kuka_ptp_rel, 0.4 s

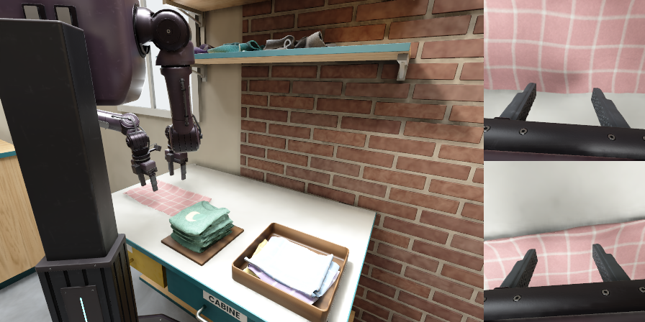R joints 5 3 -7 80 -37 -84 -93, 456 -156 86, 0 0 -100, -69 -73 0, 76. L joints 45 12 -91 82 -60 -44 103, 343 -50 85, 10 -9 -99, -69 -72 0, 76. Torso joints 943. Base. Camera -668 -325 530, 94 -12 -32, -12 -99 1

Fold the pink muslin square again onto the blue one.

R: PTP_REL {A1 1.95, A2 3.30, A3 -5.55, A4 -7.34, A5 3.30, A6 7.92, A7 0.61}
L: PTP_REL {A1 -1.69, A2 -1.38, A3 -3.67, A4 -5.90, A5 8.50, A6 1.48, A7 -5.17}
